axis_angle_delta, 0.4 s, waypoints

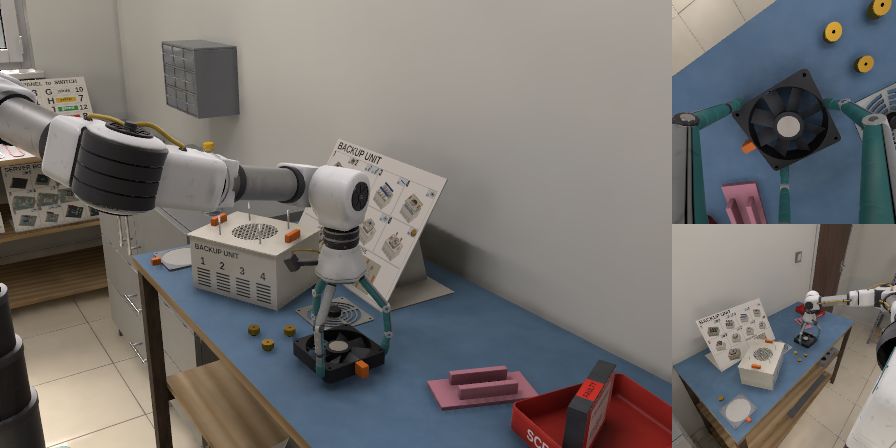R 520 -518 853, 0 0 -100, 86 51 0, 132, tips 0 -72 200, 61 36 200, -63 38 200. Base. Camera -37 -1368 1463, 51 79 -35, 84 -54 1

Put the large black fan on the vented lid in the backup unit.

position: 0.6 7.5 9.3; rotation: 0.00 0.01 1.00 23.1; gripper: 11.7; thumb: 0.0 2.3 0.1; index: -2.6 -1.5 0.0; middle: 3.0 -2.3 0.0
